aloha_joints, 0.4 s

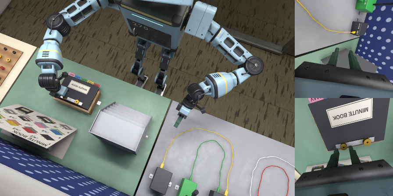R joints 95 36 -82 63 -98 87 -156, 603 -316 129, 1 0 -100, -4 100 0, 32. L joints 59 76 -57 126 37 -53 -35, 495 347 165, 73 -8 -68, 68 -8 73, 30. Torso joints 483. Base. Camera 793 277 1324, -30 -11 -95, -41 91 2
[1.022, 1.325, -0.995, 2.196, 0.645, -0.921, -0.612, 0.28, 1.656, 0.636, -1.437, 1.103, -1.719, 1.516, -2.723, 0.29, 0.483, 0.000, 0.000, 0.000]

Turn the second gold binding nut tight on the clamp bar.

[1.022, 1.325, -0.995, 2.196, 0.645, -0.921, -0.613, 0.28, 1.653, 0.635, -1.437, 1.099, -1.719, 1.512, -2.740, 0.29, 0.483, 0.000, 0.000, 0.000]
